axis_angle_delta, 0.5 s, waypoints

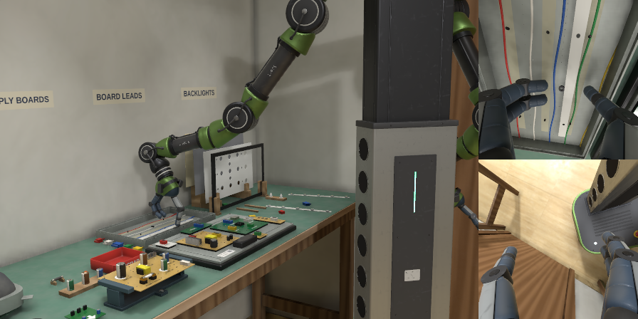R 50 -291 765, -36 -9 -93, 17 97 -16, 126, tips 0 -75 146, 12 74 147, -12 74 147. L 276 670 816, 6 6 -100, -67 -73 -8, 54, tips 0 49 145, 12 -22 130, -12 -22 130. Base. Camera -1396 683 1267, 98 -16 -15, -16 -99 -2

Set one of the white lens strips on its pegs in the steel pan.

right position: 0.0 0.0 0.0; rotation: 1.00 0.01 0.01 0.1; index: 0.0 0.0 0.0; middle: 0.0 0.0 0.0
left position: -0.2 -1.1 -0.4; rotation: -0.73 0.67 0.15 3.4; gripper: 3.0; thumb: 0.0 -2.5 -1.5; index: 0.0 0.0 0.0; middle: 0.0 0.1 0.0
base: 0.0 0.0 0.0
